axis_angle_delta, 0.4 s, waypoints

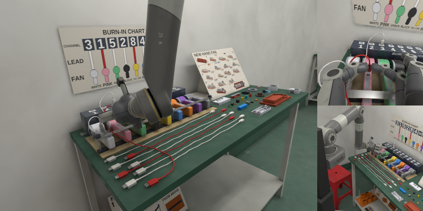R 765 -65 105, 84 -43 -34, -43 -90 6, 4, tips 0 -16 158, 30 95 177, 0 11 161, -30 95 176. Base. Camera 325 423 341, 45 -83 -33, -89 -45 -7

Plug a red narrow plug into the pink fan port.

position: 0.0 0.0 -0.4; rotation: -0.51 0.28 0.81 0.2; gripper: 0.0; thumb: 0.0 0.6 -0.3; index: 0.0 -0.1 0.1; middle: 0.0 -0.9 -0.5; ring: 0.0 -0.1 0.1
base: 0.0 0.0 0.0
